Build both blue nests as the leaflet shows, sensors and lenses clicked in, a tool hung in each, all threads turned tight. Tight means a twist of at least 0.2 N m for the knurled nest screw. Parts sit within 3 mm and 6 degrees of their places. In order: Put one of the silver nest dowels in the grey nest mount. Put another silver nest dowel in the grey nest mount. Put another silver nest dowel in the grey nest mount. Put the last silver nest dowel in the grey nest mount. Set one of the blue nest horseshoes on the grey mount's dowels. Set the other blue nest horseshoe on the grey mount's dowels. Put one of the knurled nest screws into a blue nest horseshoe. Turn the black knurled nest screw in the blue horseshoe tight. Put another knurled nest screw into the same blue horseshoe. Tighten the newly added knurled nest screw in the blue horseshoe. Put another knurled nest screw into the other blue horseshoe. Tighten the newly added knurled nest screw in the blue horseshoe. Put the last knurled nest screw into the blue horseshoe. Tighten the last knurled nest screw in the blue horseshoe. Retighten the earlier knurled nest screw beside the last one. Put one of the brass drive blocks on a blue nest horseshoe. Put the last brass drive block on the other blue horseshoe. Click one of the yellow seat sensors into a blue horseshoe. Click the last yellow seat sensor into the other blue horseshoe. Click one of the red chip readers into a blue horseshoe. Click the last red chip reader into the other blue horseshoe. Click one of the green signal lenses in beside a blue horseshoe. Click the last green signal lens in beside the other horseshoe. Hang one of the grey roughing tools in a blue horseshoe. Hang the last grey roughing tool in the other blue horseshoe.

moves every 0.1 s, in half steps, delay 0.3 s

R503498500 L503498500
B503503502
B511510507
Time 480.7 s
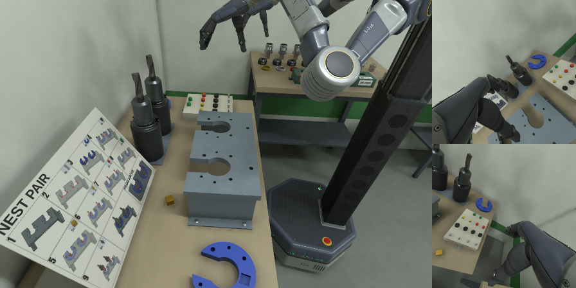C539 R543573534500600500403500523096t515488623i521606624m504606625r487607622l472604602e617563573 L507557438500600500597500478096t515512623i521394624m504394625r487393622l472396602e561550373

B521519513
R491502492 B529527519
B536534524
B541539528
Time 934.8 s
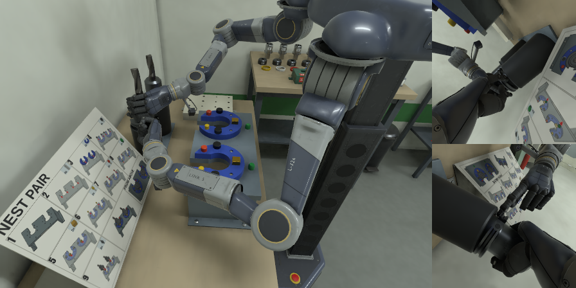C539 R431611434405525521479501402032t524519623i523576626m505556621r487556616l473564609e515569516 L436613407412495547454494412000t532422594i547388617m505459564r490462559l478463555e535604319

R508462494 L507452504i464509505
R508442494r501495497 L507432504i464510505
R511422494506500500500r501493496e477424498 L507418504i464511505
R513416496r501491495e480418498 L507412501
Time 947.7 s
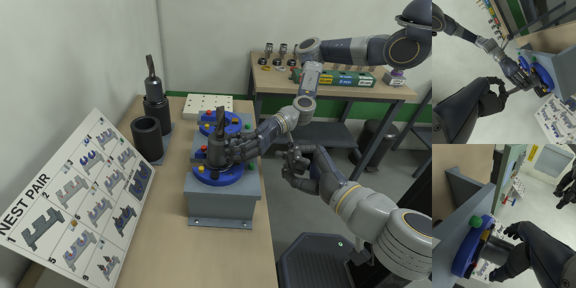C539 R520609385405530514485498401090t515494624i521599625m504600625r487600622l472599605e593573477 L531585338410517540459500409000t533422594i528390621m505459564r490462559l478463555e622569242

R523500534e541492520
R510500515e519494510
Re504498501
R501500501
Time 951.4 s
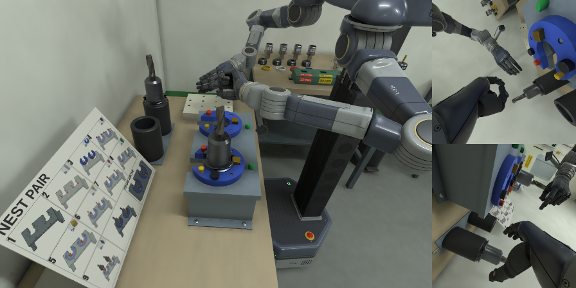C539 R487609483405530501498497400090t515494624i521599625m504600625r487600622l472599605e551572582 L496585426405518527472500404000t533422594i528390621m505459564r490462559l478463555e600569344

hold
hold
hold
hold
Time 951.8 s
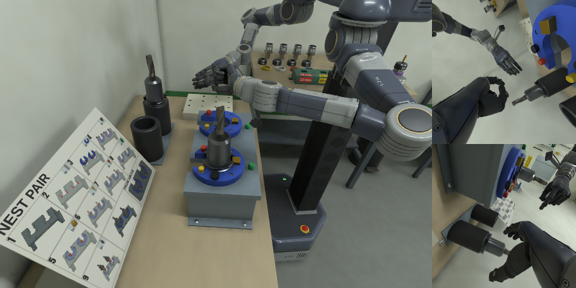C539 R484609488405530500499497400090t515494624i521599625m504600625r487600622l472599605e548572587 L494585431405518526473500404000t533422594i528390621m505459564r490462559l478463555e599569349

hold
hold
hold
hold
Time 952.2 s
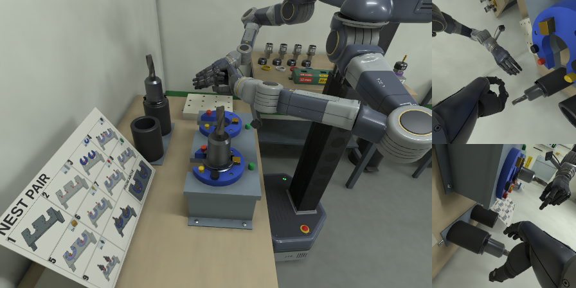C539 R484609487405530500499498400090t515494624i521599625m504600625r487600622l472599605e548572587 L494585430405518526473500404000t533422594i528390621m505459564r490462559l478463555e598569349

hold
Lt499506508i499500501m500501505r500501500
Lt497527524i497501502m500500524r501505510l501502503
Lt490564532i494503503m499474553r499491545l501503526
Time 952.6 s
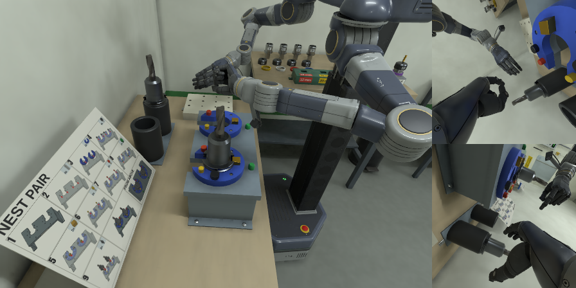C539 R484609487405530500499498400090t515494624i521599625m504600625r487600622l472599605e548572587 L494585430405518526473500404000t533422594i528390621m505459564r490462559l478463555e598569349

Lt487575522i494504502m499441555r498453562l498480550
Lt486561506r497434549l493440546
Lt490536495m500462509r499440518l492436523
Lt494516496m500481499r500469500l497452497
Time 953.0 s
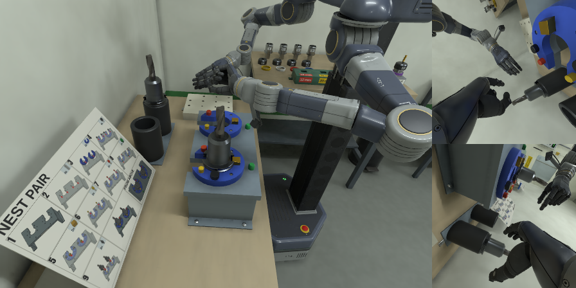C539 R484609487405530500499498400090t515494624i521599625m504600625r487600622l472599605e548572587 L494585430405518526473500404008t530448618i525391623m505459590r491467574l479466562e598569349

Lr500487498
Ll500491495
Lm500498500
Rt510506502i500506499m500502500
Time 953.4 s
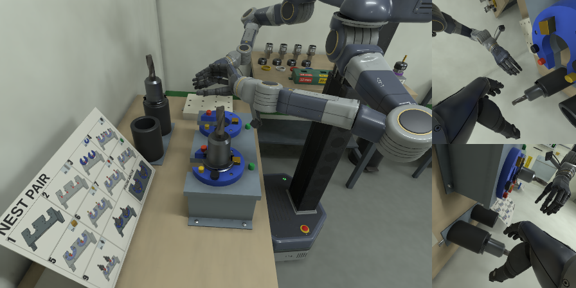C539 R484609487405530500499498400090t515494624i521599625m504600625r487600622l472599605e548572587 L494585430405518526473500404096t515511623i521394624m504398625r488397622l472402606e598569349

Rt541531498i502520492m500514499r500506499l499502499
Rt558559482i504531484m500525497r499516495l497504498
Rt545581462i505535476m500545482r496536484l492516488
Rt503582452r496533483l490521483
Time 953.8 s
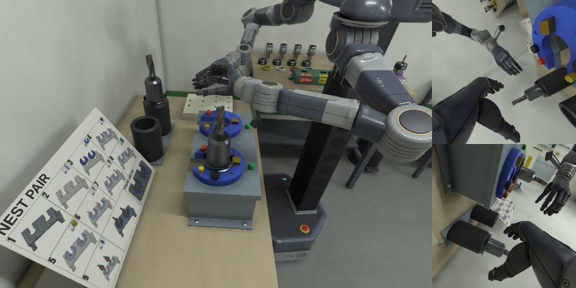C539 R484609487405530500499498400089t529502626i521607623m504603625r487601622l472599605e548572587 L494585430405518526473500404096t515512623i521394624m504394625r488394622l472399604e598569349

Rt482556466i502511489m500525482l491517485
Rt485523486i501505495m501507493r498510491l494511488
Rt492505499i501500500m500497502r499505495
Rt496494508i502492508m500457522r500484511l499499500
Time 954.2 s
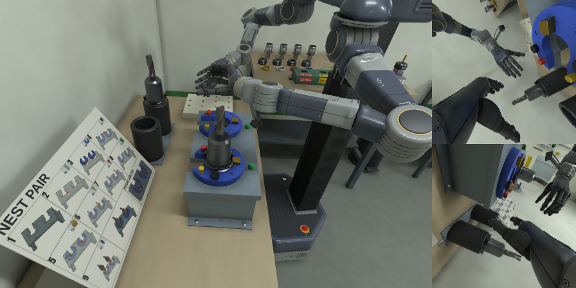C539 R484609487405530500499498400041t572588584i526640601m504646609r484636606l464615594e548572587 L494585430405518526473500404096t515512623i521394624m504394625r488394622l472399604e598569349

Rt489488514i502481517m501407506r504431517l504467516
Rt481482515i502474518m501401465r507399484l513428504
Rt477484510i501482512m501436439r507418448l516422468
Rt483489506i500488506m500480453r503464441l510452449
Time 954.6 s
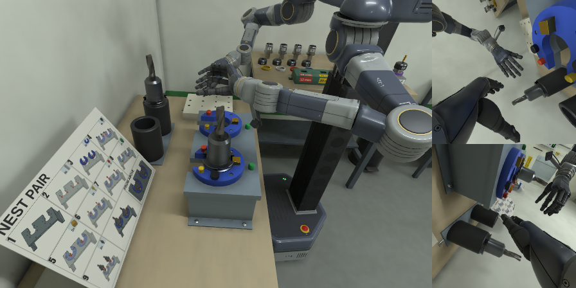C539 R484609487405530500499498400009t555596585i528634607m505605626r484618616l461613596e548572587 L494585430405518526473500404096t515512623i521394624m504394625r488394622l472399604e598569349

Rt493495501i500493503r501496467l505487463
Rt499497500m500500494l503501486
Rl501501496 Lt500498501i500503501m500503500r500502500l500503502
R501494501501498501500l501501498 L496500510501496501500t500495501i500505501m500506500r500504500
